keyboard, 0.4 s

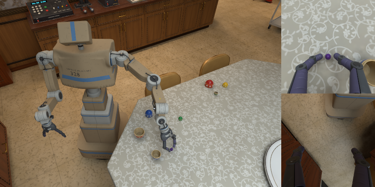R -638 1195 749, 0 100 0, 100 0 -4, 126, tips 0 -74 146, 0 74 147. L 191 1161 628, 34 87 -36, -73 0 -69, 29, tips 0 23 146, 0 -22 147. Base. Camera 1191, -1 71 70, 100 1 0

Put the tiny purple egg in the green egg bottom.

L> f6
